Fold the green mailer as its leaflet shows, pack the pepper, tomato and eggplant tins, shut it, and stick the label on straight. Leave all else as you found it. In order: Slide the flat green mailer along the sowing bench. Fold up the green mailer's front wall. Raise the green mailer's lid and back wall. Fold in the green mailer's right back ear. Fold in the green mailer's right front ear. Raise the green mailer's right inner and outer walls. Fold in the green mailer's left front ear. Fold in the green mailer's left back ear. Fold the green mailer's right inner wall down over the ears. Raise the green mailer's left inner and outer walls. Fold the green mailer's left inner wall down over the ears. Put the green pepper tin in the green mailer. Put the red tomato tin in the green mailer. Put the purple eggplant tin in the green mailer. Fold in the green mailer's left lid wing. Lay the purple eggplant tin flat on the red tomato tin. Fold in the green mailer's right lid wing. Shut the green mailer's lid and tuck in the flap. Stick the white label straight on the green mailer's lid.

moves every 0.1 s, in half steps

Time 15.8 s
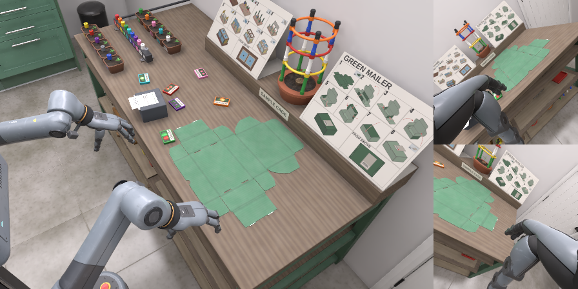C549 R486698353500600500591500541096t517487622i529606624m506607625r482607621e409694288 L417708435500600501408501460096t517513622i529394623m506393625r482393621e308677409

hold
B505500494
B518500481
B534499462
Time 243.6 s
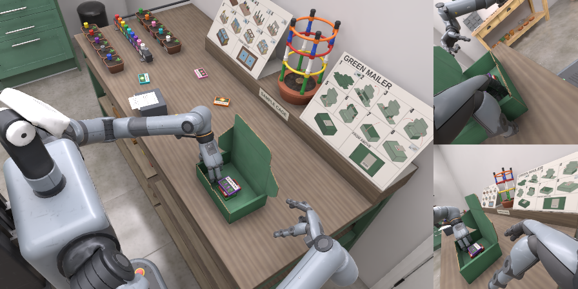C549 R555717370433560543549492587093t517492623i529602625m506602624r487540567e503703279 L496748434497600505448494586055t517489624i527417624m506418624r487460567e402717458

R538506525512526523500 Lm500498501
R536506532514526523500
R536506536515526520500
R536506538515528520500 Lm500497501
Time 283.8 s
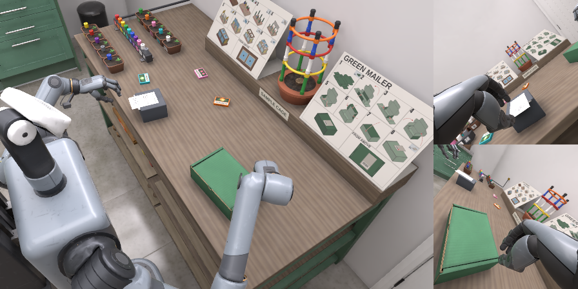C549 R536713398501599517502483599008t516535624i525559625m506559624r487540567e501716300 L400719506554582522425558468028t517475624i526431625m506431625r487460566e333719409

hold
hold
hold
R499500498
hold
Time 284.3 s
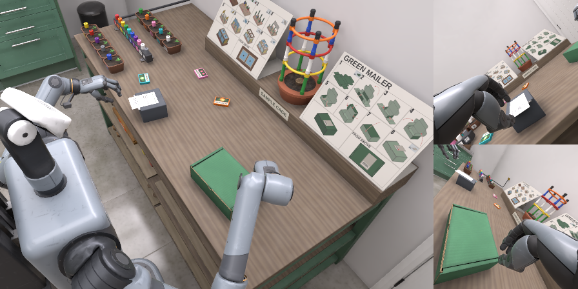C549 R536713398501599517502483599008t516535624i525559625m506559624r487540567e501716300 L400719506553582522425558468028t517475624i526431625m506431625r487460566e333719409

hold
hold
L508522504504500492500
L517544507506500487500
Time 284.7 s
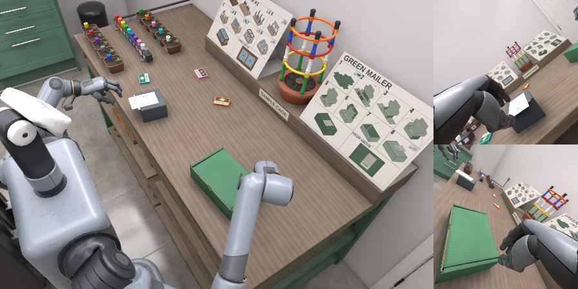C549 R536713398501599517502483598008t516535624i525559625m506559624r487540567e501716300 L401722507556579523427561469028t517475624i526431625m506431625r487460566e334721409

L523554507508500485500
L526550508507500483500
L530540509506502485500
L534530512504502492500
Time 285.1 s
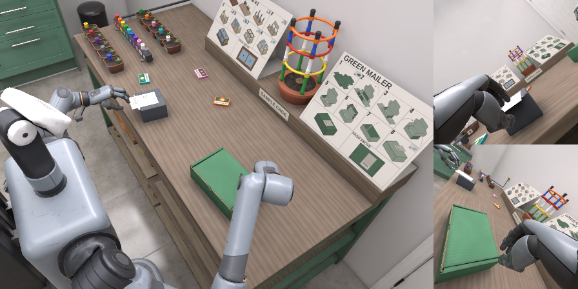C549 R536713398501599517502483599008t516535624i525559625m506559624r487540567e501716300 L406731509564572526433569472028t517475624i526431625m506431625r487460566e342728407

L534518514503500497500
L532506514
L532500514
L530500513
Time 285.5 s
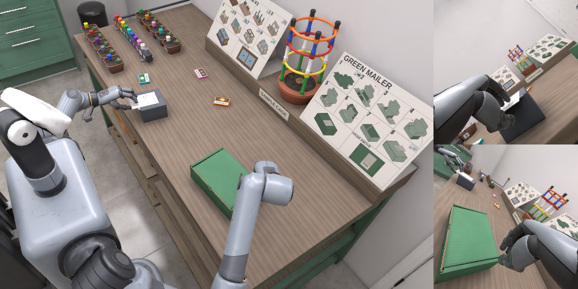C549 R536713398501599517502483599008t516535624i525559625m506559624r487540567e501716300 L415733512566571527435571473028t517475624i526431625m506431625r487460566e346730410

L520500508
hold
hold
hold
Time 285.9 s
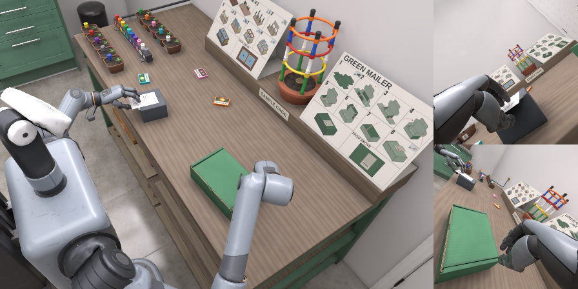C549 R536713398501599517502483599008t516535624i525559625m506559624r487540567e501716300 L416733513565571527435571473028t517475624i526431625m506431625r487460566e346730412

hold
L497498497t500496500i500503500m500503500
L494496496t500494500i499505500m500505500
Lt500494500i499506500m500505500
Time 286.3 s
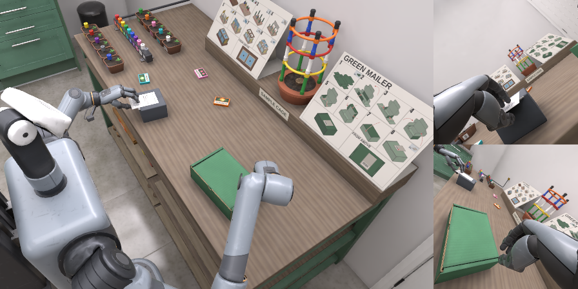C549 R536713398501599517502483599008t516535624i525559625m506559624r487540567e501716300 L415733512565571527435571473020t517471624i525434625m506434625r487460566e346730411

L497498499t500494500i499506500m500506500
Lt500495500i499506500m500506500
Lt500495500i499506500m500506500
Lt500494500i499506500m500501500
